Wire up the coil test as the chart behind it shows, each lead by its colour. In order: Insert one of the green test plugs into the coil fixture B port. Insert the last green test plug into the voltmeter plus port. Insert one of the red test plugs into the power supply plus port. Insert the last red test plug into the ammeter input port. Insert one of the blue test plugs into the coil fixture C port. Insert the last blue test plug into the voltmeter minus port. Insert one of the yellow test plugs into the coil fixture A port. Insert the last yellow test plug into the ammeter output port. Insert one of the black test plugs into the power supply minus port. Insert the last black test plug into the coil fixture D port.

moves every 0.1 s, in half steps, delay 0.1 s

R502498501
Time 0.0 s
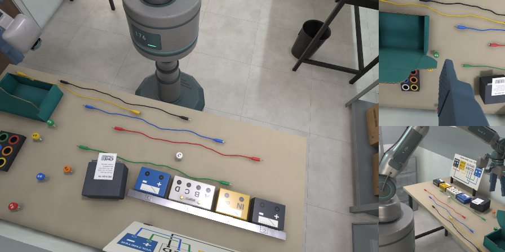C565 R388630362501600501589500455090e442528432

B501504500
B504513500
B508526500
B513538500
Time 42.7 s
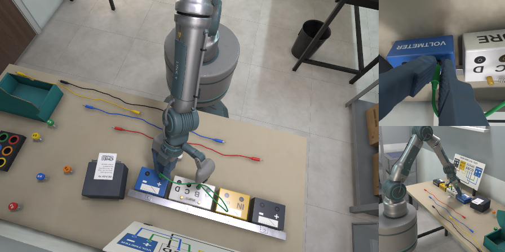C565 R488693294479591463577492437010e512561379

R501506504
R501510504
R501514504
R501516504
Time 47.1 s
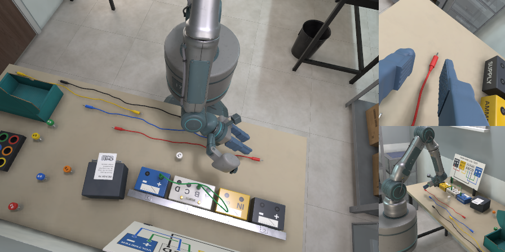C565 R564689315580555478490476403038e515566372

R556524480510514467500
R536532488508512473500
R517532495504508482500
R506524502
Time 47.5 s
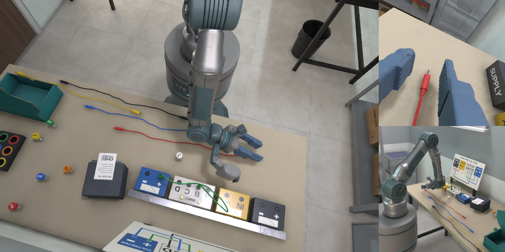C565 R574696311588539473476487404038e518579357

R501512504
hold
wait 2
R499500502500500500479
R501504504
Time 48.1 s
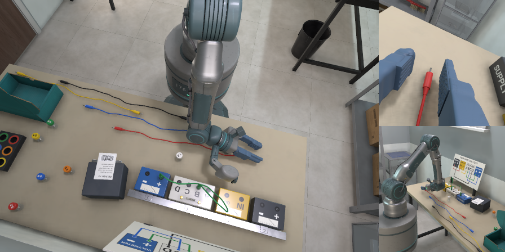C565 R574698311588539472476487404038e518581356

R501508504500498500500
R502510505
R501510504500498500500
R502508505500498500500
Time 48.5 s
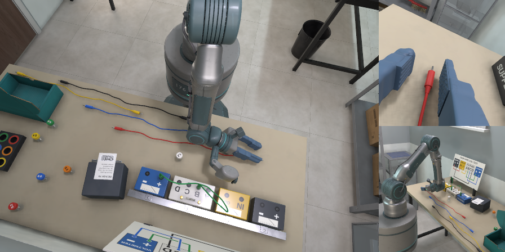C565 R574700311588539473477487404038e518583354

R501508504
R501510503500498500500
R499510502
R499508502
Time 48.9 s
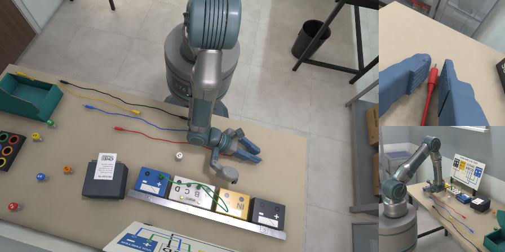C565 R575702312589539474478487403017e518585353

R499508504
R499510504
R499510502
R499498502
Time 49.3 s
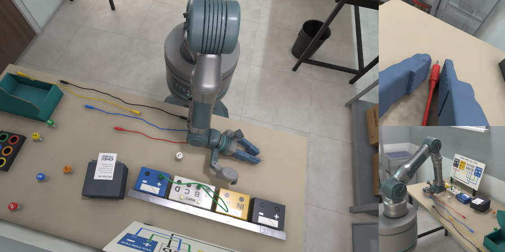C565 R575704312589538475478487403016e518586352

hold
hold
hold
hold
hold
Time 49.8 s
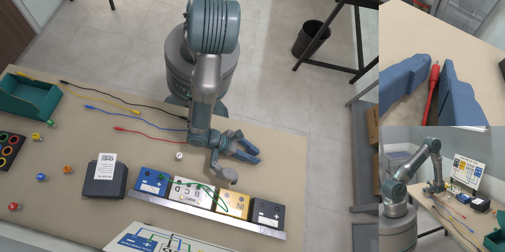C565 R575704312589539475478487403017e518586352

R499500504
R499504504499500502490
hold
hold
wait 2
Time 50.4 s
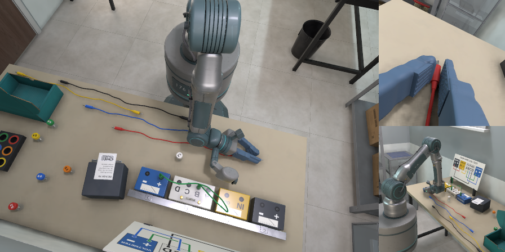C565 R575704312589539475478487403010e518586352

hold
R498502499500500500497
R498502499500502500497
R498504499499502502500
hold
